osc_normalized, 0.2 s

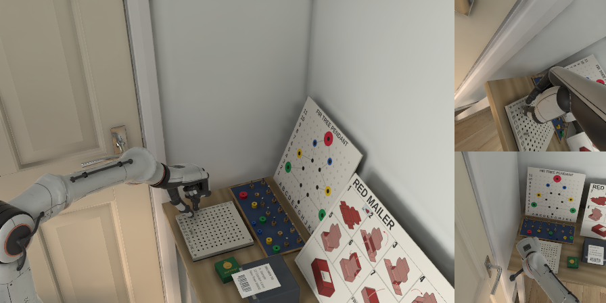R 629 16 50, 10 -24 -97, 100 5 9, 0, tips 21 51 177, 23 79 179, 9 64 91, -15 60 82, -31 59 74. Base. Camera -246 -789 1169, 63 48 -61, 60 -80 -2

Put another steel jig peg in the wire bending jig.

[0.025, -0.015, 0.078, 0.000, -0.001, 0.007, 1.00, 0.000, 0.009, 0.000, 0.000, 0.000, 0.000, 0.000, -0.022, 0.034, 0.004, -0.015, 0.038, 0.000, -0.011, 0.017, 0.000, 0.000, 0.000]
